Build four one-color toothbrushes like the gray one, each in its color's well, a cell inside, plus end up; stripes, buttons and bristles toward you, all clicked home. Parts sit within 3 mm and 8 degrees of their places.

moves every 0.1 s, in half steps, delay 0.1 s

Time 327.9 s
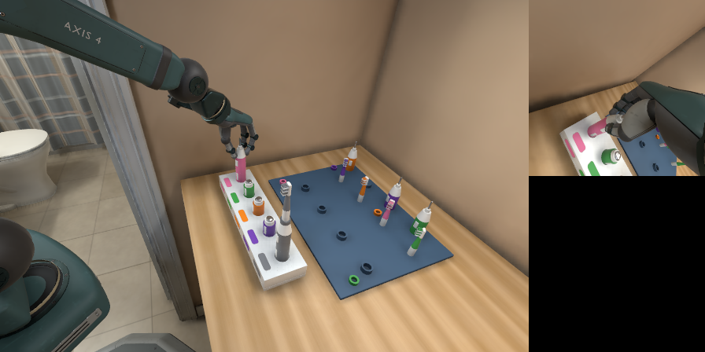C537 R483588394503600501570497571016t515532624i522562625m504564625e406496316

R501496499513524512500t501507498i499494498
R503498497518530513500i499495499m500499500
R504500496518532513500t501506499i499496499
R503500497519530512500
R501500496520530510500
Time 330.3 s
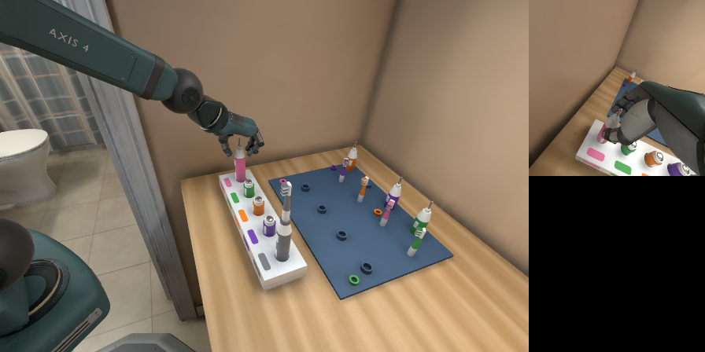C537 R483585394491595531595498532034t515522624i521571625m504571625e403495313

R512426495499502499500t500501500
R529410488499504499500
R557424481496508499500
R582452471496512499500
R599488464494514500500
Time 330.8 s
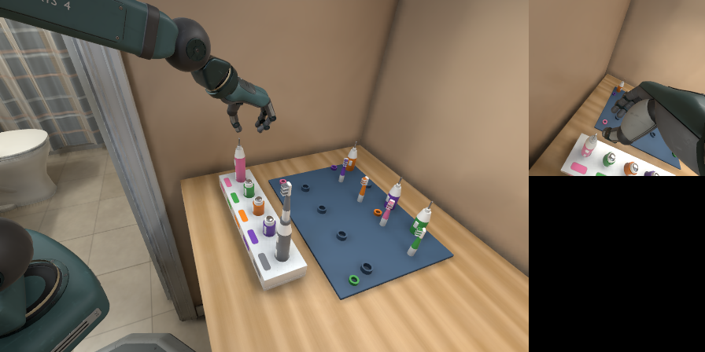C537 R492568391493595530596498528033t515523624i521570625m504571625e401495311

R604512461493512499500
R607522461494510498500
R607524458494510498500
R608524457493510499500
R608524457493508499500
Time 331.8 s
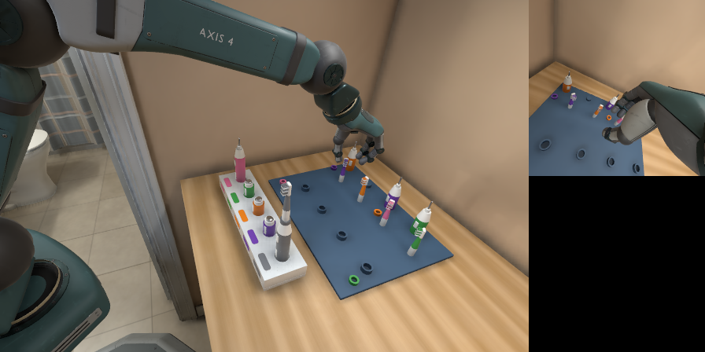C537 R551578371498598518599500512033t515523624i521570625m504571625e443509324

R605526460493504499500
R605524460494504498500
R604524461494504498500
R600530463
R594536466497504497500
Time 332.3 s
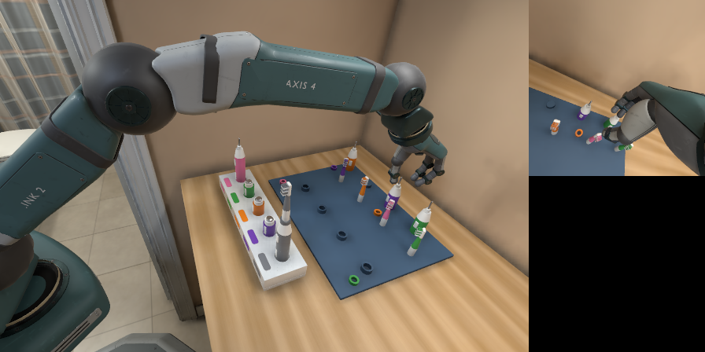C537 R579585361498599512600501509033t515523624i521570625m504571625e466532326

R568540475
R537540485499502499500
R517524493
hold
hold
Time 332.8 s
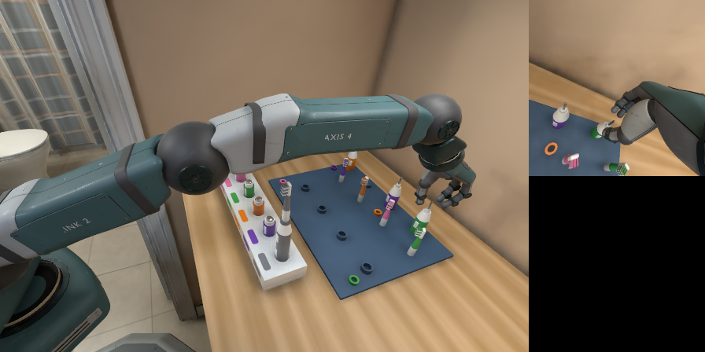C537 R590593357499599511600501507033t515523624i521570625m504571625e476549326

hold
hold
R500500500
R500506500
R500518500
R500532500
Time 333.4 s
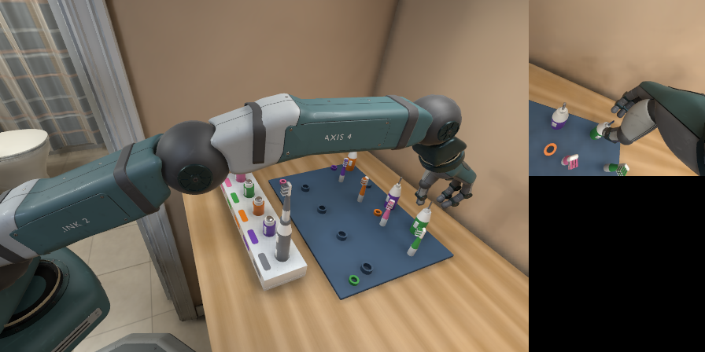C537 R590594357499599511600500507033t515523624i521570625m504571625e475548326

R500540497
R500538497t500505500i500495500m500496500
R499530499
R500520500t500505500i500495500m500496500
Rt500504500i500495500m500496500
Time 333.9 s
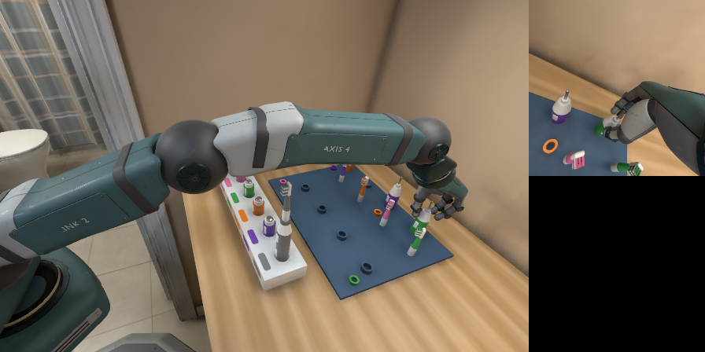C537 R590602357499599511600500507026t515526624i521567625m504569625e475548326

Rt500504500i500495500m500496500
Rt500499500i500499500m500496500
Rm500496501
Rm500496500
Rm500495500
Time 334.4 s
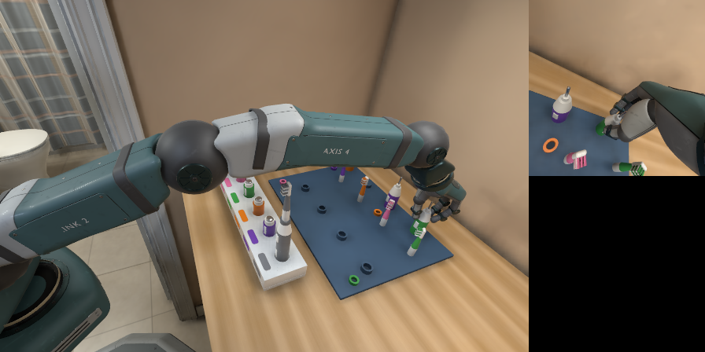C537 R590603357499599511600500507021t515527625i521564626m504562626e475548326

Rt500506499i500497499m500500499
R500500500497496500500i500496499
R499502501491488498500t500507499m500500499
R499502504486482498500t500505499
R499500504486478498500
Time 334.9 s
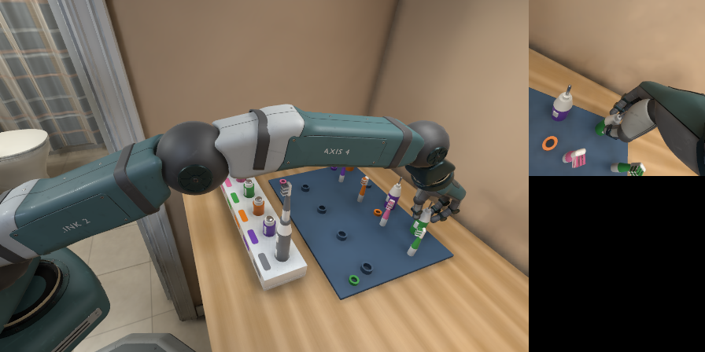C537 R590603357499600507599500513019t515529624i521563625m504562625e476549326

R500494503487482499500t500504499
R500478500
R497454500
R489430501
R473416506500498500500
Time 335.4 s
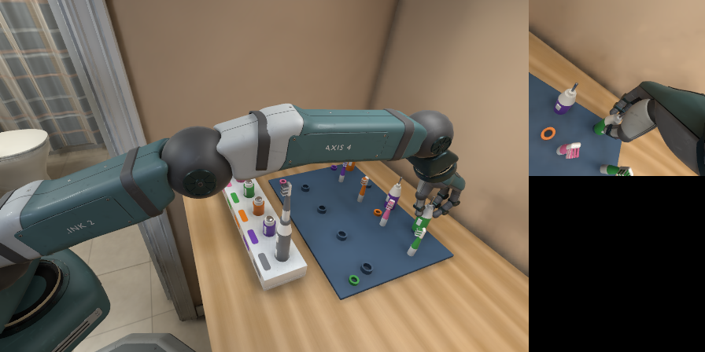C537 R589597357500600500597500523018t515529624i521563625m504562625e475549326

R452414511500496500500
R432420517500496500500
R416434519500494500500
R405452523500492500500t500505499i500496499
R399464523500492500500m500498500
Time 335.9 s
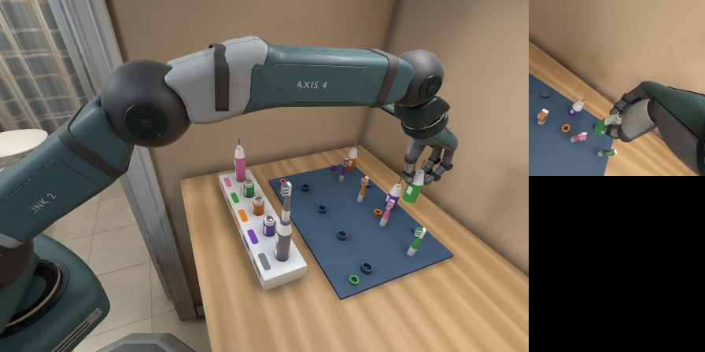C537 R573576361501600500596500527018t515529624i521563625m504562625e458521325

R397472523500492503500
R395480525500492503500
R395484527499490501500
R393486528499488501500
R394488526500490503500
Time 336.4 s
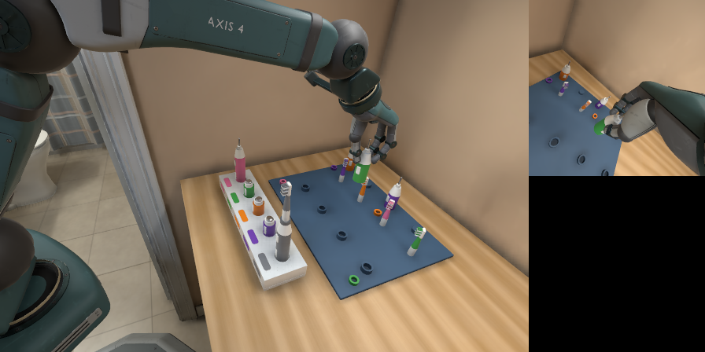C537 R544570366501600500594499535018t515529624i521563625m504562626e434504322

R394492526500490503500
R394496529499488501500
R394504529499486501500
R394512529499486501500
R395522527500484503500
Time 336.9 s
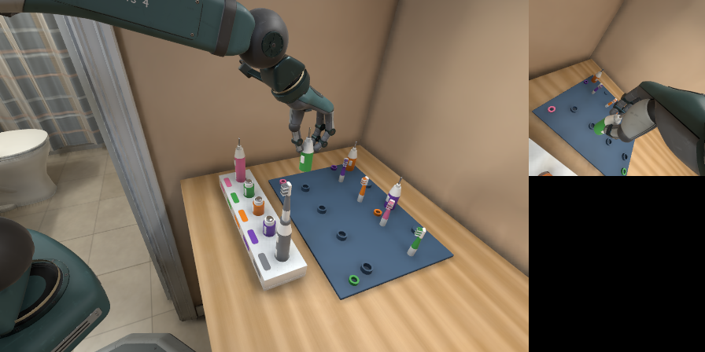C537 R516569372501600500589499546018t515529624i521563625m504562626e412497316

R398530527500484503500
R404540527500484503500
R421546523500486503500
R450548517
R475538510500496503500t501505499
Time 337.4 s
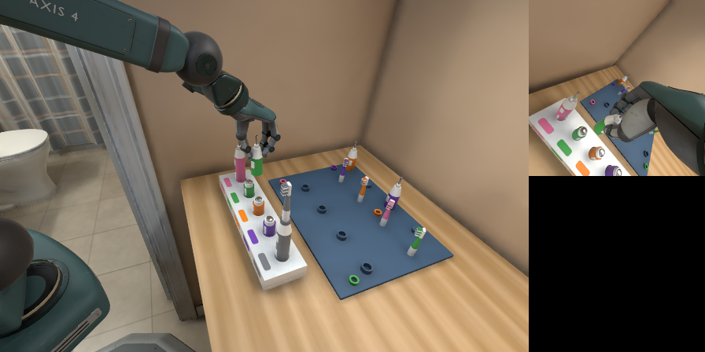C537 R493578377501600500582500557018t515529624i521563625m504562626e402495311

R490518505t501504499
R497504503500498500500
hold
hold
R500500503503502500500
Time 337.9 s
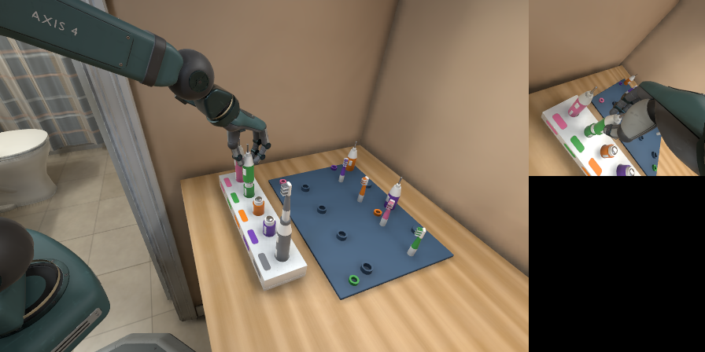C537 R490583378500600500581500558018t516529624i521562625m504561625e402495311

R499500504504502498500
R500502503
R501504501
R500510500
R500516500
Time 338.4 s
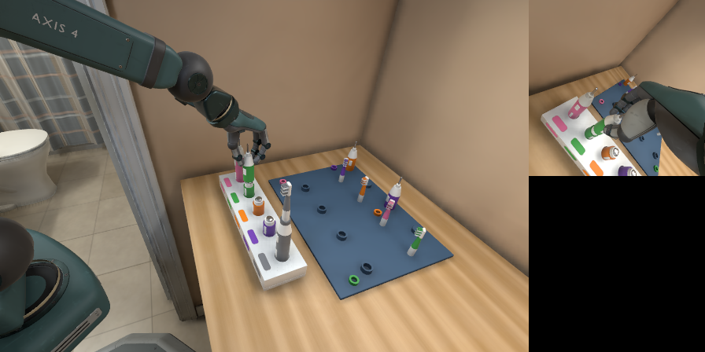C537 R490583379501600502582498558018t516529624i521562625m504561625e402495311

R500516500
R501512499
R501510499
R499508499
R500504500
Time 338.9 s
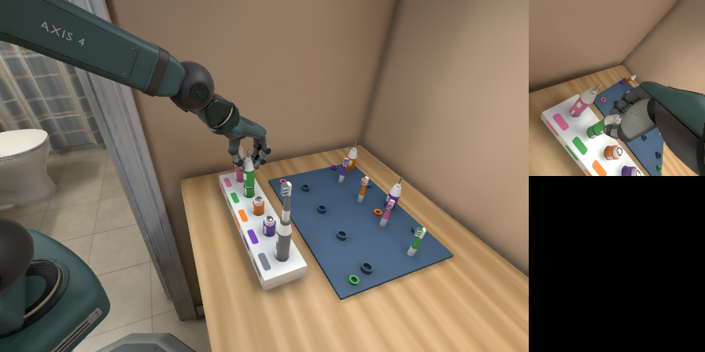C537 R490587379501600501582499558018t516529624i521562625m504561625e404495312

R500500500
hold
hold
R500506500t500509498i499494499m501497499
R501510499t501516496i499489497m501495498
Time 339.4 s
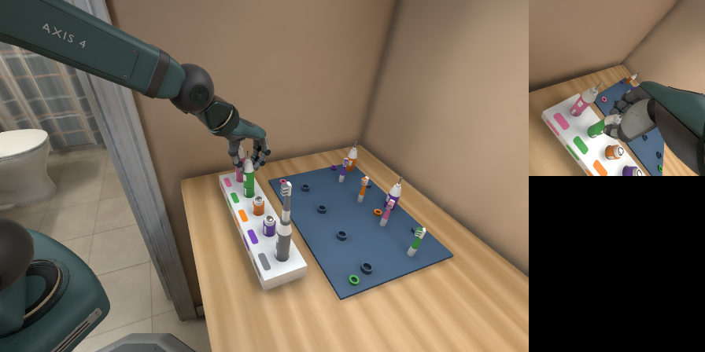C537 R490588379501600502582498558018t515529624i521562625m504561625e404495312

R501514499t502523493i499485495m501493497
R500518500t502526491i499484494m500492497
R499522499t503528489i499482493m500491496
R499526499t503529488i499481492
R500530500
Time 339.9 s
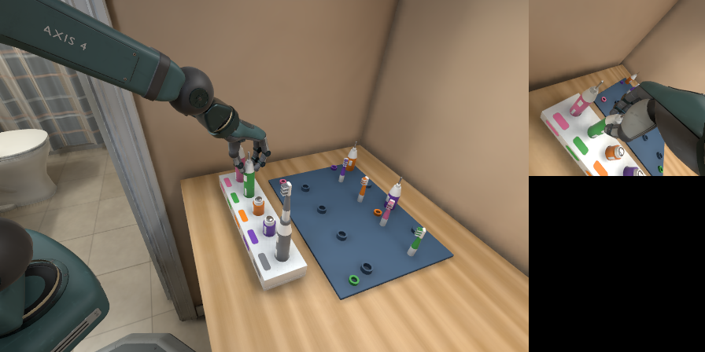C537 R490588379502600502582497558016t515530624i521561625m504561625e404495313

R499534499
hold
hold
hold
R499524499t503522493i500486495m501493498
R499514499t502517495i500489496m501495498
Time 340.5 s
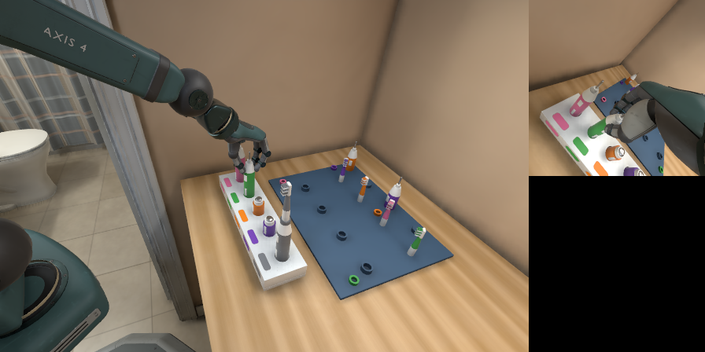C537 R490588379502600502582497558016t515530624i521562625m504561625e404496313

R500506500t501514496i500491497m501496498
R500498500500504503500t501511497i499492498m500497499
R500496497509514505500t501510498i499494498
R501496496516524509500t501509498m500498499
R501498496519530509500t500505499i500496499m500499500
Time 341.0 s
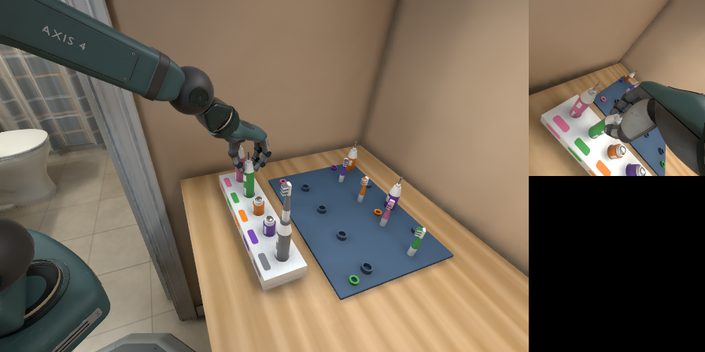C537 R490588378498600508587498549017t515529624i521562625m504561625e403496312

R504500496520530510500i500497499
R502500494522530509500
R501500496523530507500t501505499
R500502494523530507500
R500502494524528506500t501504499
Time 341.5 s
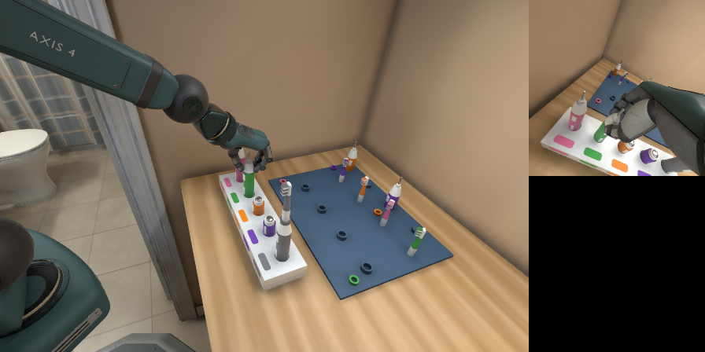C537 R490588378495596527597498525018t515529624i521562625m504562625e402495311

R500502494526528504500i500497500
R500502494524526503500
R498502496516516501500
hold
hold
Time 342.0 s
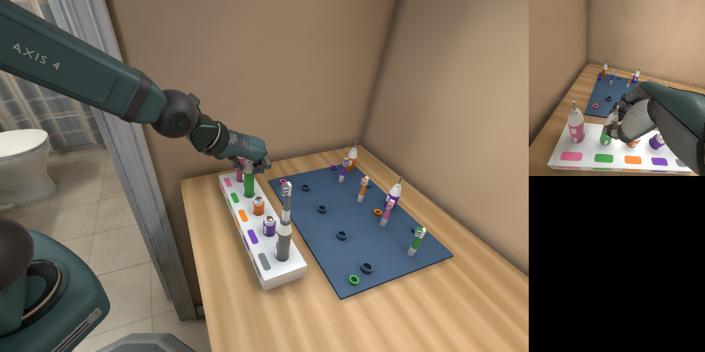C537 R490588377500589545600498504018t515529624i522562626m504562625e399495309

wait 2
Rt501504499i499498499m500499500
Rt500501500i500499500m500499500
Rt500499500i500501500m500501500
Rt500497500i500503500m500504500
Rt500495500i500505500m500506500
Rt500492500i500510500m500509500
Rt500496500i500507500
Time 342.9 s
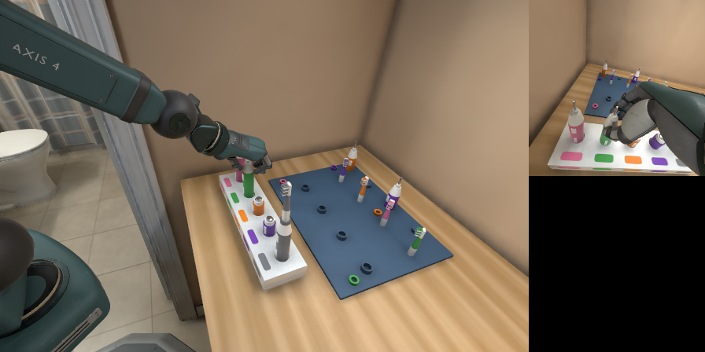C537 R490588378499589545600498505029t515523624i522568626m504568625e399495309

hold
hold
Rm501500500
R500496500
R501478501
R503456503t501502500i500498500
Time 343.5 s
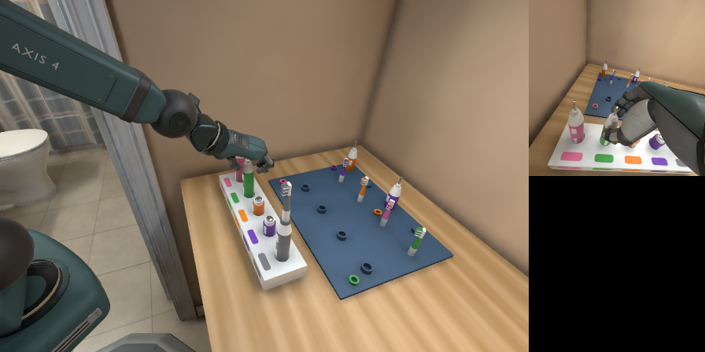C537 R490587378499589545600498505035t515522624i521572626m504572625e399495309

R509430505493494499500t500501500i500499500m500499500
R518412510484486499500
R537422522480480498500
R553446534477476496500
R563480540476474494500
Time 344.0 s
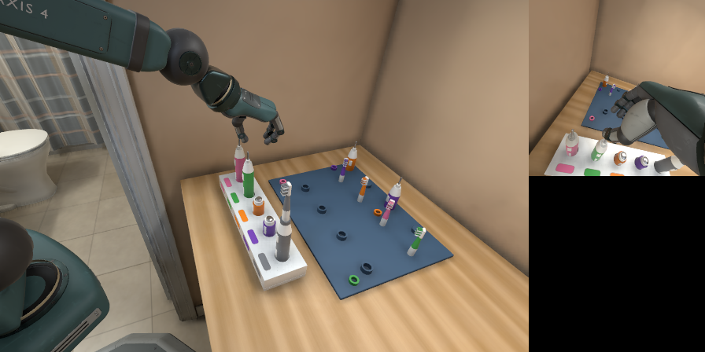C537 R497567382496595532598498519033t515523624i521571626m504571625e401495310

R566504540476472494500
R565516539478472491500
R560518538481472491500
R557518535481472491500
R556518534481472488500
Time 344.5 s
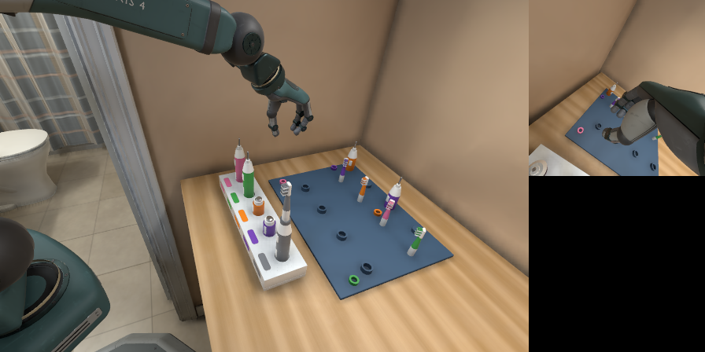C537 R514570392497599510590498544033t515523624i521571626m504571625e420499322

R556518534482472487500
R553516534482472487500
R551516532484472485500
R551518532484472485500
R551518532485472484500
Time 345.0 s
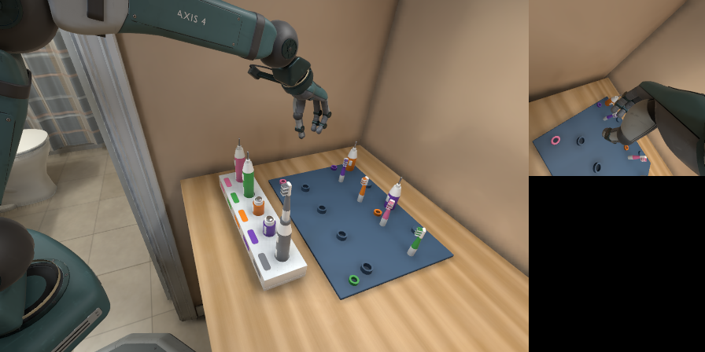C537 R529575400509599494574497567033t515523624i521571626m504571625e434507332

R551518532485472484500
R551516532486474482500
R551518532488474481500
R553518531486474480500
R554518532487474478500
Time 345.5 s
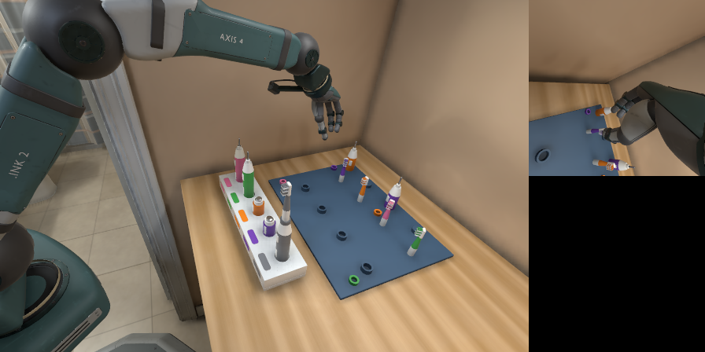C537 R542579408526596486557497582033t515523624i521571626m504571625e443514339

R556520534489476477500
R559522533489476477500
R561530533489478474500
R560538535490478475500
R544542526493484481500
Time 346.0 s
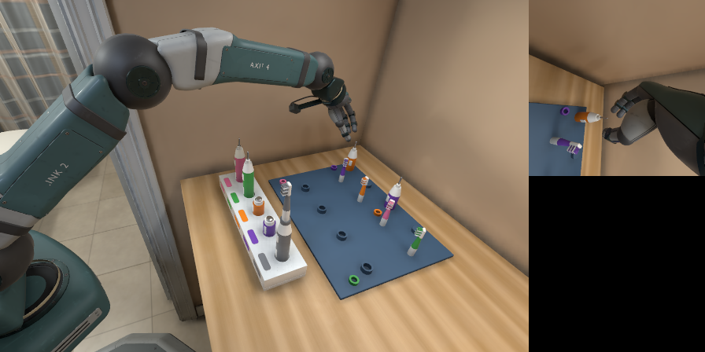C537 R561587418552584484534497594033t515523624i521571626m504571625e455531348

R526542515496490486500
R510526506
hold
hold
R499500499
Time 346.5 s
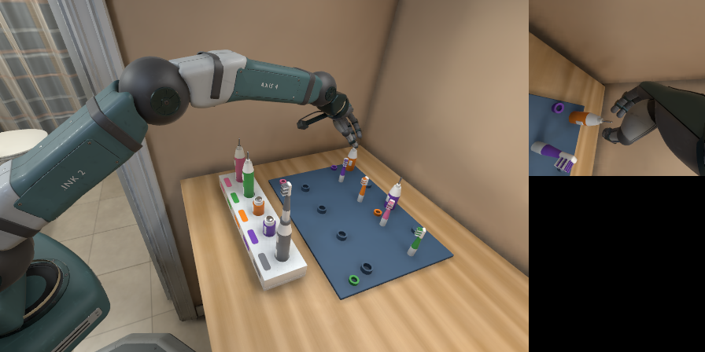C537 R564592421557580485530497595033t515523624i521571626m504571625e457535350

R499502499
R500514500
R501530499
R501542499
R500542497t500505500i500494500m500495500
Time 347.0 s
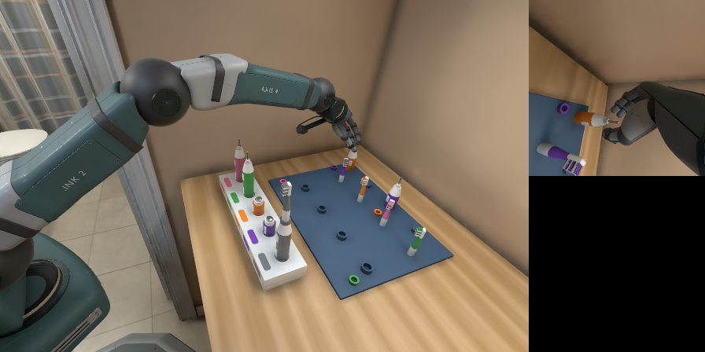C537 R564598420557581485530497595033t515523624i521571626m504571625e458536350

R499534499
R499524499t500505500i500493500m500495500
R499514499500500500500t500504500i500493500m500495500
Rt500504500i500493500m500495500
Rt500499500i500499499m500495500
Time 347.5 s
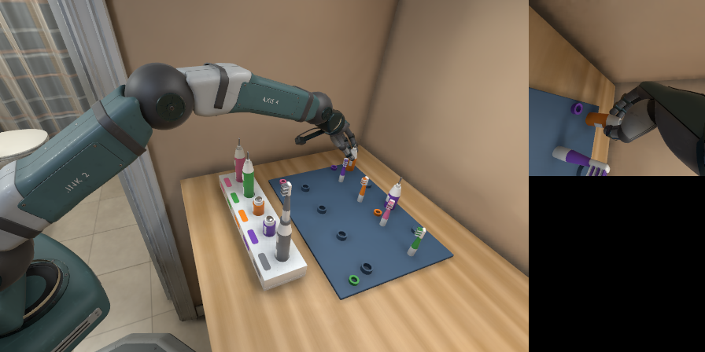C537 R564603420557580485530497595020t515528625i522563627m505563625e458537350

Rm500495500
Rt501504499i499494498m500500499
Rt501508498i499492498
Ri500492499
R501502499501502501500i500493499m500499500
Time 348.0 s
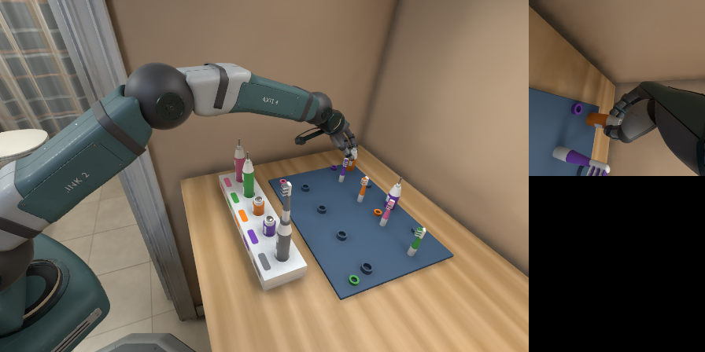C537 R564604420557580485530497595019t515528624i521562626m504562625e458537350

R503500500503508511500t501506499
R506500500508516521500
R507500498511522523500
R507500498511524523500
R506500500511524523500
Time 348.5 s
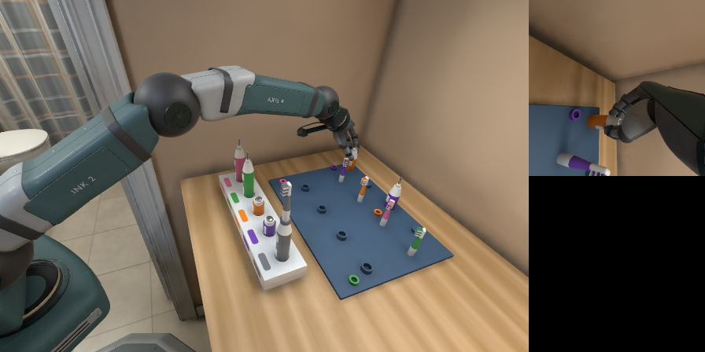C537 R564603420541590484545496589018t514528624i522561626m504562625e461543352

R504502498513524522500
R505500497514526520500
R505500497515526519500
R505502497515526519500
R505502497517528517500
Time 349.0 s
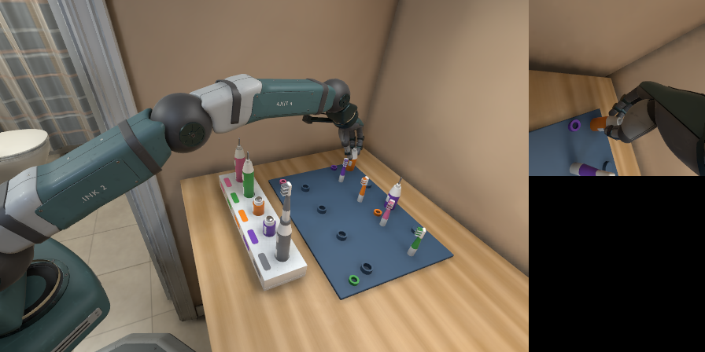C537 R565603420522597488563495578018t513528624i522561626m504562625e464549352

R505502497515528516500
R504502496516528515500
R503502497518528513500t504506499
R503502497516526512500
R503502497509516508500
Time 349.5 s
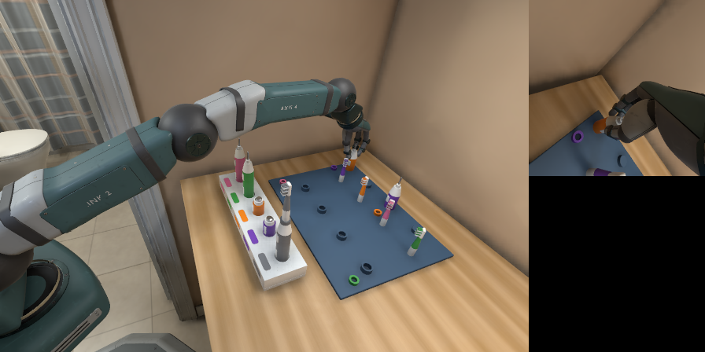C537 R565603420505600501582495556018t514528624i522560626m504562625e466553352

R501498499504506504500
R500484500
R500464500
R493434496
R484416488500500500500
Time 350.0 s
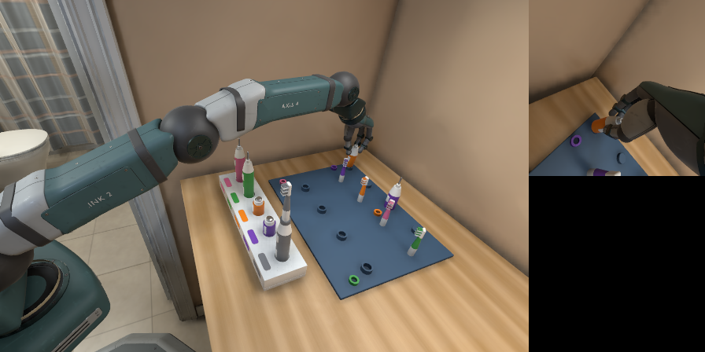C537 R565596419503600502584496554018t516528624i522560626m504562625e466553352

R469418475t500505499i499496499
R453432463
R438446450500502500500
R423464439
R414484431500502500500t500506498
